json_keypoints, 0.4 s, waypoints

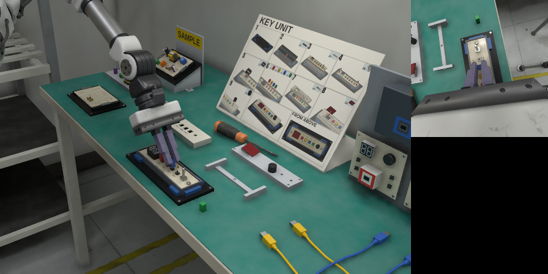R 566 -192 52, 1 -60 -80, -100 -1 -1, 10. Base. Camera 101 -936 602, 52 70 -49, 81 -59 2
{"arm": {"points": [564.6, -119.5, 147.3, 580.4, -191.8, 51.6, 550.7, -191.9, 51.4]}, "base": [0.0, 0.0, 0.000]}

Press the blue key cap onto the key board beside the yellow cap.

{"arm": {"points": [564.6, -119.3, 137.3, 575.4, -191.1, 41.2, 555.4, -191.2, 41.1]}}
